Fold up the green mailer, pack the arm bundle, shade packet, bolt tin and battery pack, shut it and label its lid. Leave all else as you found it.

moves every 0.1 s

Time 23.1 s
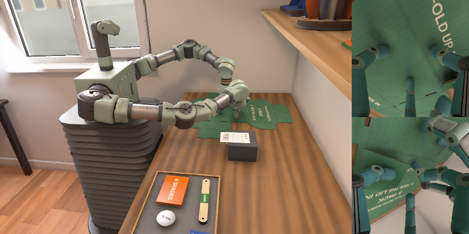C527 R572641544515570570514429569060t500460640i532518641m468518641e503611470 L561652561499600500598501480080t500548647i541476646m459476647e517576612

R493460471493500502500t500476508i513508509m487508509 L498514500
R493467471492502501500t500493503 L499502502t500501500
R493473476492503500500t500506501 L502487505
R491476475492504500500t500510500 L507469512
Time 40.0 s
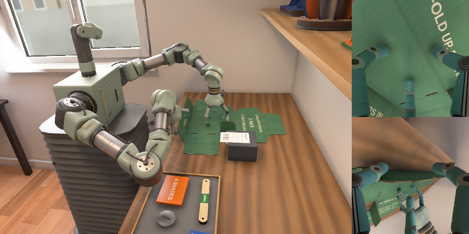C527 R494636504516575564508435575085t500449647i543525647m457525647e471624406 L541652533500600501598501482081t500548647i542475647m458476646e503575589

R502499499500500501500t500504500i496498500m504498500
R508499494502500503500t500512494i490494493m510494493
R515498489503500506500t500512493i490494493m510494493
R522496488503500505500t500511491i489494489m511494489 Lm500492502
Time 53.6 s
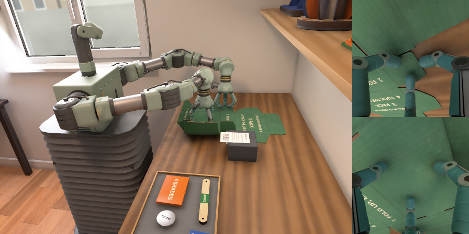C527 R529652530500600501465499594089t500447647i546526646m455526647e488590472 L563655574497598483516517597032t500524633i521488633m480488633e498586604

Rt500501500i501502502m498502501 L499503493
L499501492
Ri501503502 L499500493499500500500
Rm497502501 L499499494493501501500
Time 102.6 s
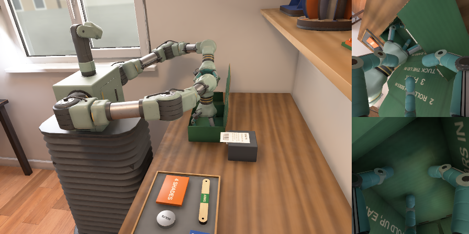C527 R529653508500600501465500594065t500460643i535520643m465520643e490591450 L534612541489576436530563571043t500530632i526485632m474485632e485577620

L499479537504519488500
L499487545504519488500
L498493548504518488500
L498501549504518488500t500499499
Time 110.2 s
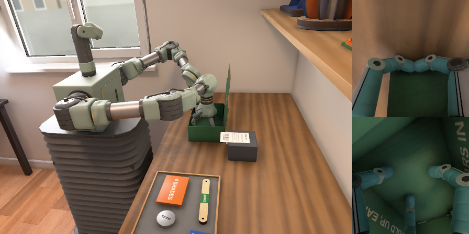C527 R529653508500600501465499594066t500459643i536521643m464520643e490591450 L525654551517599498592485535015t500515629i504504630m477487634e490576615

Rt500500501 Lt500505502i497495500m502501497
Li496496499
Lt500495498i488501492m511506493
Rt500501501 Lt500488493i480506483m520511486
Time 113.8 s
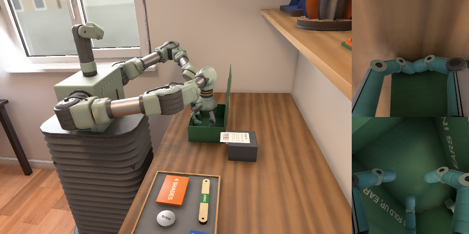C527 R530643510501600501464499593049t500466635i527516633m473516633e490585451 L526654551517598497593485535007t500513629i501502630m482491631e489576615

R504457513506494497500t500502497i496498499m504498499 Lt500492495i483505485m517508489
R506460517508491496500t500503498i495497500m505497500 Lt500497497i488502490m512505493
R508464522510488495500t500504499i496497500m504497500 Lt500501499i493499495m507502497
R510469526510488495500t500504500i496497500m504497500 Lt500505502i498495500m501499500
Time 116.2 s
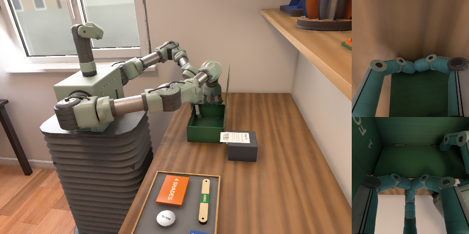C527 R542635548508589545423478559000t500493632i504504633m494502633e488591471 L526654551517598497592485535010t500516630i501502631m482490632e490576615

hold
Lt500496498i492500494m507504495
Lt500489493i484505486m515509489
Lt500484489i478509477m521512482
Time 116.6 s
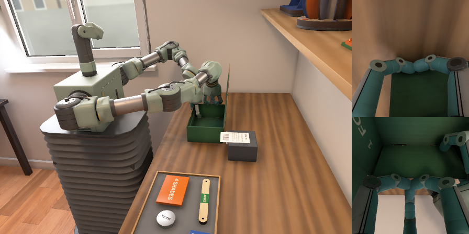C527 R542635548508589545423477559000t500494632i504503633m494502633e488591471 L525654551517599497592485535007t500514629i501502631m483491631e490576615

Lt500487491i479508478m521511483
Lt500492495i483505485m516508489
Lt500496497i488502490m512505493
Lt500501500i492499496m506502497
Lt500505502i498496500m501499500
Li498495500
Lt500503501
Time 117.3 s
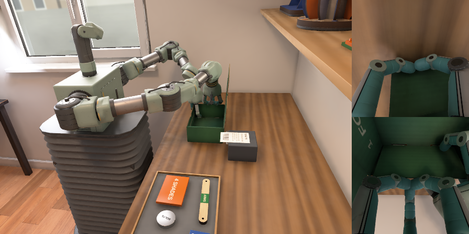C527 R542635548508589545423477559000t500494632i504503633m494502633e488591471 L526654551517598497592485535010t500517631i501501632m482490632e490576615

R500504499 Lt500497498i493499495m506503496
R500506499 Lt500489494i485505487m514508490
R499510498 Lt500484489i478509477m521512482
R499513498 Lt500487491m520512483
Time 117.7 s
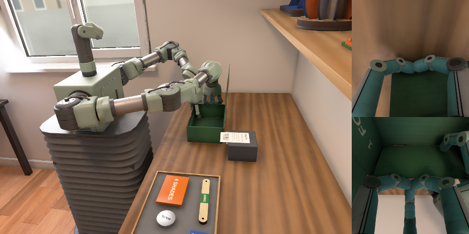C527 R542635548508589545423477559000t500494632i504504632m494502633e488591471 L525654551517599497592485535007t500513629i501502631m483491631e490576615

R499515498m524487476 Lt500492494i483505484m516509488
R500518498500500500500 Lt500496497i488502490m511505493
R500520498 Lt500501500i493499496m506502497
R500521498 Lt500505502i498495500m501499500
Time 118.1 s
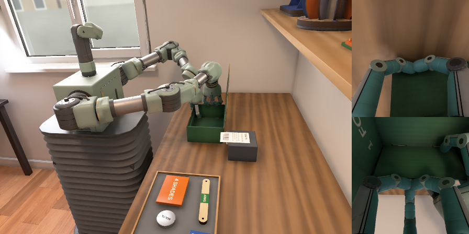C527 R541635548509589545422478559000t500494632i503504632m494503633e489591470 L525654551517598497592485535008t500514630i501503631m483491632e490576615

R500521498
Rt500515487 Lm501500499
Lt500497498i493499495m506503496
R500521498 Lt500489493i485505486m515509489
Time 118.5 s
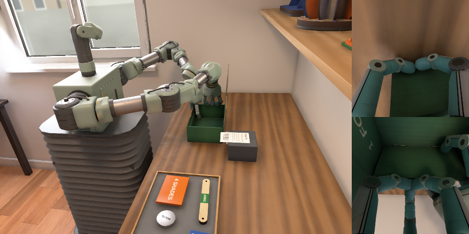C527 R541635548509589545422478559000t500494631i503504632m494503632e489592470 L525654551517598497592485535011t500517631i501501631m482490632e490576615

Rm524487477 Lt500484489i478509477m521512482
Ri479486477 Li479508478
Lt500492495i483505484m516509488
Lt500496497i487502490m511506492
Lt500500499i492499495m506503496
Lt500505502i498496500m501499500
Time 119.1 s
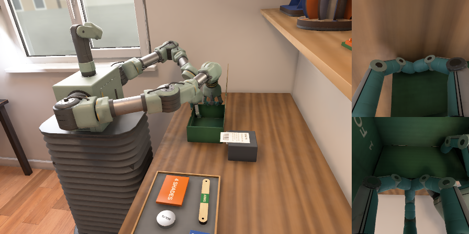C527 R541635548509589545422478558000t500494631i503504632m494503632e488592470 L525654551517598497592485535008t500514629i501502631m483491632e490576615

Li498495500
hold
Lt500498499i494499496m504503497
L499499499t500493497i489502492m509506494
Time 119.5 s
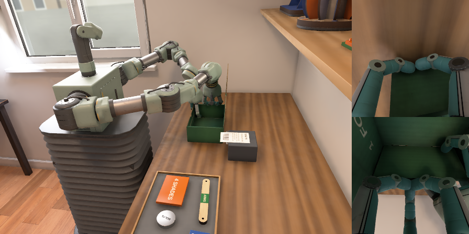C527 R542635548509589545422478558000t500494631i503504632m494503632e488592470 L525654551517598497592485535011t500518631i502501632m483489632e490576615

Lt500491495i486504489m512507492
L500498499t500493497i487504490m511506493
Lt500499500i492500496m505502497
Lt500503501i497497499m500500499
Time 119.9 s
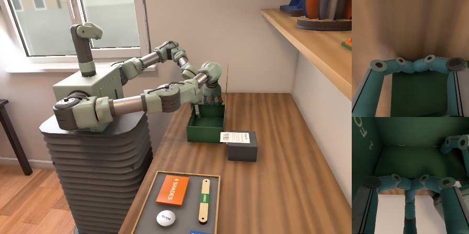C527 R541635548509589545422478558000t500494631i503504632m494503632e488592470 L525654551517598497592485535007t500514630i501502632m483491632e490576615

Lt500503501
hold
Lt500499500i494499497m504502498
Lt500495498i490502493m508504496
Lt500493496i488503490m510506494
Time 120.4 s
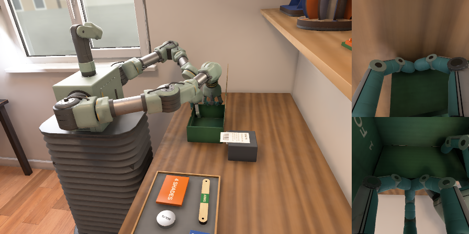C527 R541635548509589545422478558000t500494631i503504632m494503632e488592470 L525654551517598497592485535009t500515631i502502632m483490632e490576615

Lt500494497i488503490
Lt500498499i491501494m506503497
Lt500502502i496498499m501500500
Lt500502501
Li496498498
hold
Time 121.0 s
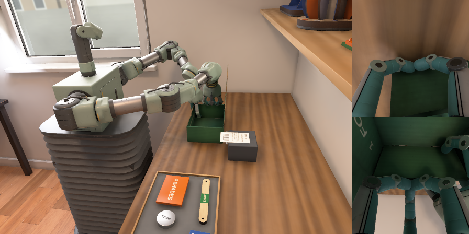C527 R542635548509589545422478558000t500494631i504504632m494503632e488592470 L525653551517598497592485535009t500516631i502502633m483490632e490576615

Lt500497499i493500495m505503497
Lt500494497i489503491m509505494
Lt500493496i488503490m510506493
Lt500498499i493501495m504503497
Lt500502501i496498498m501500500
hold
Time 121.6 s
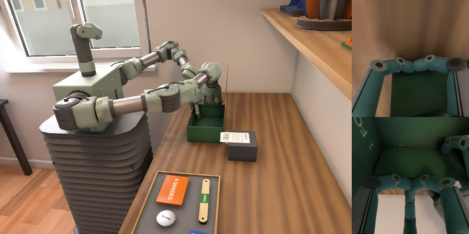C527 R541635548509589545422478558000t500494631i504504632m494503632e488592470 L525654551517598497592485535008t500514631i501502632m483490632e490576615

hold
hold
Lt500498499i494500496m504503498
Lt500495497i490502492m508505495
Lt500493496i488504490m510506493
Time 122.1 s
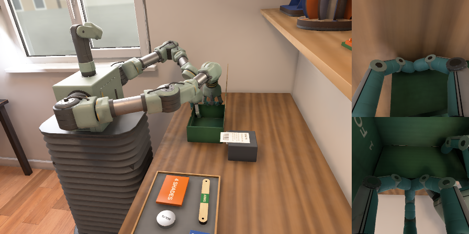C527 R542635548509589545422478558000t500494631i504504632m494503632e488592470 L525654551517598497592485535008t500514631i501502632m483490632e490576615

Lt500497498i491502493m506504496
Lt500501501i496498498m501500500
Lt500502501
hold
Lm501501499
Lt500498499i494500496m504503498
Lt500494497i490502492m508505495
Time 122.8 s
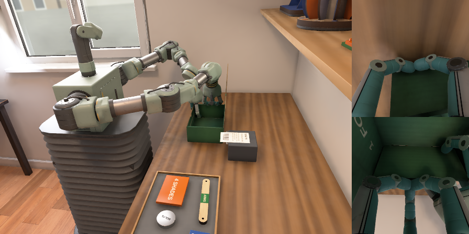C527 R542635548509589545422478558000t500494631i504504632m494503632e489592470 L525653551517598497592485535009t500515631i502502633m483490632e490576615

Lt500493496i488504490m510506493
Lt500497498i491502493m506504496
Lt500502501i496499498m501500500
Li496498498
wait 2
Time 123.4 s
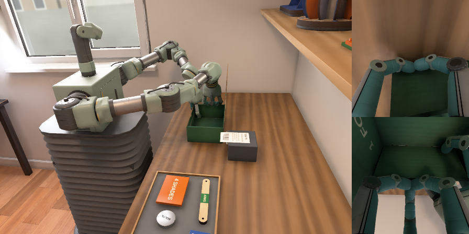C527 R542635548509589545422478558000t500494631i504504632m494503632e489592470 L525653551517598497592485535009t500516632i502502633m483490632e490576615

Lt500498499i494500496m504503498
Lt500494497i490502492m508505495
Lt500493496i488504490m510506493
Lt500496498i491502493m506504496
Lt500501500i496499498m501501499
Lt500502500i496498498
hold
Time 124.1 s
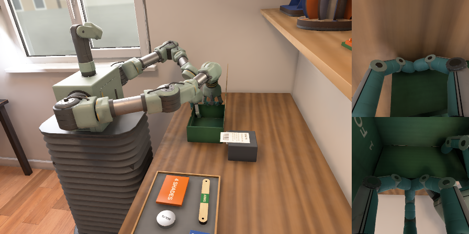C527 R542635548509589545422478559000t500494631i504504632m494503632e489592470 L525653551517598497592485535009t500515631i501502633m483490632e490576615

hold
R499516498 Lt500499500m502501499
R499509498 Lt500493496i488503490m510506493
R499502498 Lt500487492i481508481m518510487
R499495498 Lt500487491i480508479m519511485
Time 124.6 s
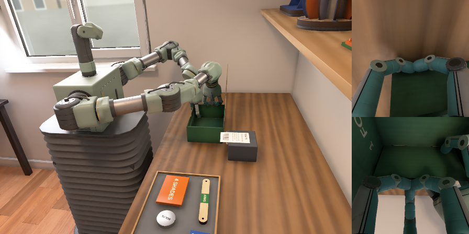C527 R541635548508589545422478559000t500494631i504504632m494503632e488591470 L525654551517599497593485535007t500513630i501502632m483490631e490576615

R500491498 Lt500492495i485506486m514508491
R499489497501502500500 Lt500497498i490502492m509505495
R498491497 Lt500501500i495499497m503502499
R498496497500502500500 L497498500t500503501i497497499m501500500
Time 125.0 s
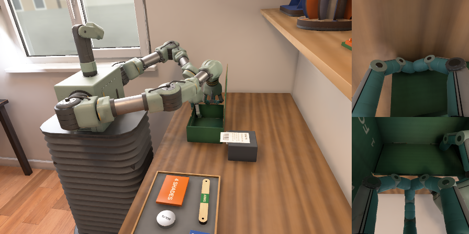C527 R542633547509589545423477560000t500494632i504503632m494502632e489590469 L526654551517598497593485535007t500514630i501502632m483490631e490576615

R498501497500502500500 Lt500503501
R499505497e500508501
R498508497e501510501 Lt500497498i493501494m506504496
R498508498t500514489i481487480m522488480e500511502 Lt500490494i485506486m515509490
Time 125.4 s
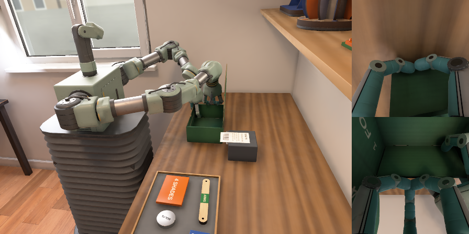C527 R542635546509589545424477561000t500494632i504503632m494502632e489591468 L526654551517598497593485535009t500516631i501501632m482489632e489576615

R498508498t500510492i486490486m517491486e500509502 Lt500484489i479510476m522513482
R498509498t500505495i491492491m512493491 Lt500488492i481508480m519511486
R498512498t500501498i496495496m506496496 Lt500493495i485504486m514508491
R498515498t500508493i488491488m514492488 Lt500497498i490501492m509505495
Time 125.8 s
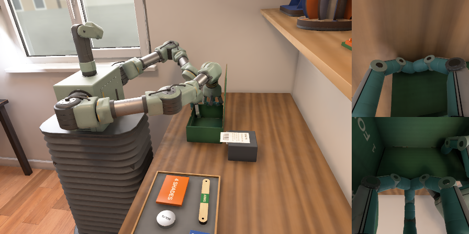C527 R542635546510589545424478561000t500493631i504503632m494502632e489593468 L525654551517598497592485535007t500513630i501502631m483491631e490576615

R499517497t500514489i481487480m521488480 Lt500502500i495498497m504502498
R499519497t500515489i479487479m523488479 Lt500504501i498496499m501500500
R499519497t500515489
R499519498
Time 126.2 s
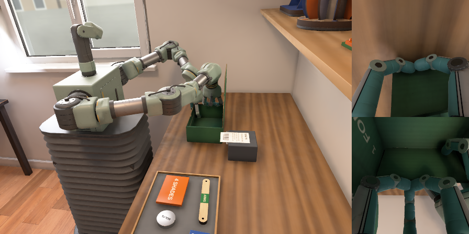C527 R542636546510589545424478561000t500493630i503504631m493502631e489593468 L525654551517598497592485535010t500516631i501501632m482490632e490576615

Rt500515489 Lt500497498i493500495m507504496
Lt500489494i485505487m515509489
Rt500516489i479486480m525488479 Lt500484489i478509477m522513481
Lt500487491
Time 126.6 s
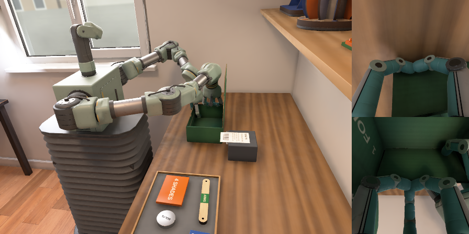C527 R542636546510589545424478561000t500494630i503504631m493502631e489593468 L525654551517599497592485535007t500513629i501502631m483491632e490576615

R499519499 Lt500492494i483506484m517509487
Rm525487479 Lt500496497i487503490m512506492
Lt500500499i492499495m507503496
Lt500504501i498496499m502500499
Lt500504501i498496499
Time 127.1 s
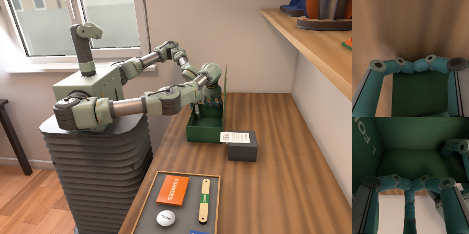C527 R542636546510589545424477561000t500494631i503504631m493503631e489593468 L525653551517598497592485535009t500515630i502501632m482490632e490576615

Lt500503501
Lt500498500i494499497m505503497
Lt500493497i488503491m511506493
Lt500491495i486505488m513508491
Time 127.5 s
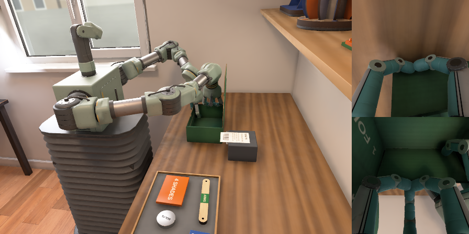C527 R542636546510589545424477561000t500494631i503504631m493503631e489593468 L525654551517598497592485535007t500514630i501501631m483490632e490576615

Lt500493496i487504489m512507491
L500498499t500499500i492501495m506503496
Lt500503501i497498499m501500499
Lt500503501i497497499
Lt500502501
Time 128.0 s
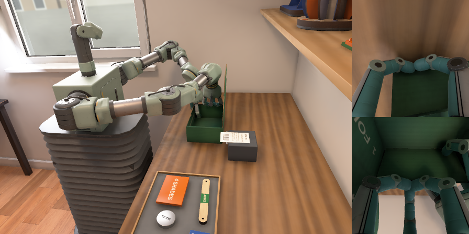C527 R542636546510589545424477561000t500494631i503504631m493503631e489593468 L525653551517598497592485535010t500516631i502501632m482490632e490576615

Lt500499500i494499497m504502498
Lt500495498i490502493m508505495
Lt500493496i488503491m510506493
hold
Lt500499500i494500496m504502497
Lt500502501i497498499m501500499
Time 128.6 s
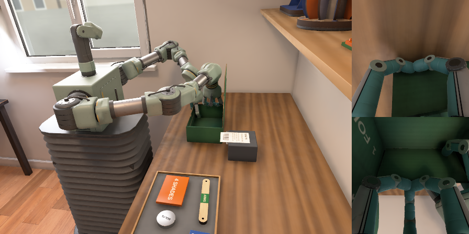C527 R542636546510589545424477561000t500494631i503504631m493503631e489593468 L525653551517598497592485535008t500514630i501502632m483490632e490576615

Lt500503501
hold
Lm502501499
Lt500496499i493501495m506504497
Lt500493497i489503491m510506494
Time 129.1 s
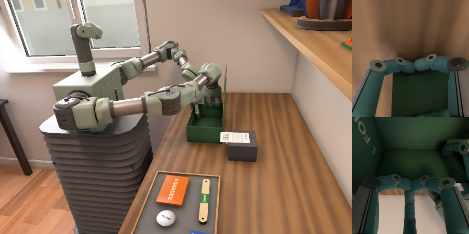C527 R542636546510589545424477561000t500494631i503504631m493503631e489593468 L525653551517598497592485535008t500515631i501502632m483490632e490576615

Li488503491
Lt500497498i491502493m507504495
Lt500502501i497498499m501500500
hold
Lm501501499
hold
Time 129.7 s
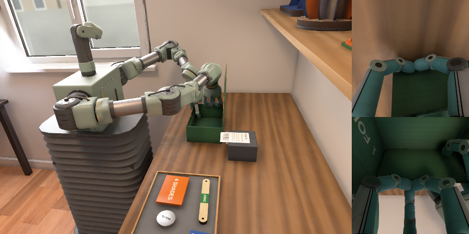C527 R542636546510589545424477561000t500494631i503504631m493503631e489593468 L525653551517598497592485535009t500516631i502501632m482490632e490576615

Lt500498499i494500496m504503497
Lt500495497i490502492m508505495
Lt500493496i488503490m510506493
Lt500497498i492501494m506504496
Lt500502501i497498499m501500500
hold
